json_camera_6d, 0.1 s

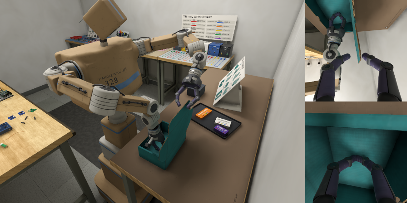R 43 264 871, 22 82 53, -81 -15 56, 0, tips 0 -6 145, 0 4 145. L 145 14 746, -36 91 -19, 82 21 -53, 29, tips 0 23 146, 0 -22 147. Base. Camera 719, -5 -83 -55
{"right": {"position": [0.043, 0.264, 0.871], "rotation": [-0.539, 0.557, -0.632, -0.813, -0.145, 0.564], "gripper": 0.000, "thumb": [0.000, -0.006, 0.145], "index": [0.000, 0.004, 0.145]}, "left": {"position": [0.145, 0.014, 0.746], "rotation": [0.440, 0.348, 0.828, 0.823, 0.212, -0.526], "gripper": 0.029, "thumb": [0.000, 0.023, 0.146], "index": [0.000, -0.022, 0.147]}, "base": [0.000, 0.000, 0.000]}

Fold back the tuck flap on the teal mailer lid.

{"right": {"position": [0.040, 0.270, 0.875], "rotation": [-0.539, 0.556, -0.632, -0.814, -0.154, 0.559], "gripper": 0.000, "thumb": [0.000, 0.022, 0.127], "index": [0.000, -0.034, 0.116]}, "left": {"position": [0.145, 0.014, 0.746], "rotation": [0.440, 0.348, 0.828, 0.823, 0.212, -0.527], "gripper": 0.025, "thumb": [0.000, 0.021, 0.146], "index": [0.000, -0.018, 0.147]}, "base": [0.000, 0.000, 0.000]}
